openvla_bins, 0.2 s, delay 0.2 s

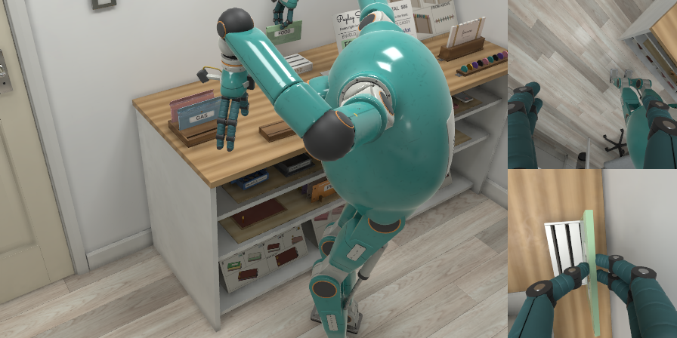R 109 -581 2208, -23 72 65, -50 -66 56, 3, tips 0 -11 145, 12 9 146, -12 9 146. L -42 -96 1232, -2 80 59, 27 -57 78, 126, tips 0 75 145, 12 -74 147, -12 -74 147. Base. Camera 1059, 2 -80 -60

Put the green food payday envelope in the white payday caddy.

128 128 128 128 128 128 0 128 128 128 128 128 128 128 128 128 128 128 128 128 128 128 255 128 128 128 128 128 128 128 128 128 128 128 128
